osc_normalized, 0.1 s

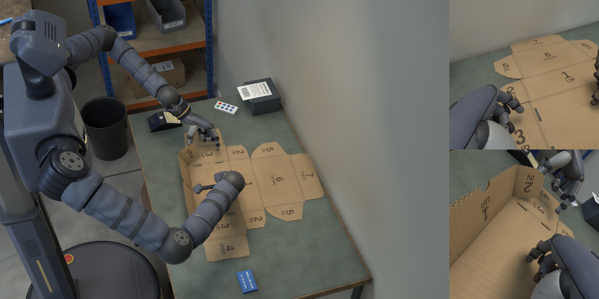R 510 -72 16, 1 0 -100, 6 100 0, 53, tips 13 0 124, 13 93 125, 6 44 73, -9 41 65, -21 40 59. L 499 125 47, -4 -50 -86, -100 8 0, 51, tips 14 -2 124, 15 -91 126, 6 -44 75, -10 -40 66, -21 -40 59. Base. Camera 221 -1229 1543, 17 66 -74, 97 -25 0

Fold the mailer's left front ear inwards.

[0.000, 0.000, 0.000, 0.000, 0.000, 0.000, -0.08, 0.000, 0.000, 0.000, 0.000, 0.000, 0.000, 0.000, 0.000, 0.000, 0.000, 0.000, 0.000, 0.000, 0.000, 0.000, -0.005, -0.099, -0.008, 0.007, 0.033, 0.000, -0.02, 0.000, 0.000, 0.000, 0.000, 0.000, 0.000, 0.000, 0.000, 0.000, 0.000, 0.000, 0.000, 0.000, 0.000, 0.000, 0.000, 0.000, 0.000]
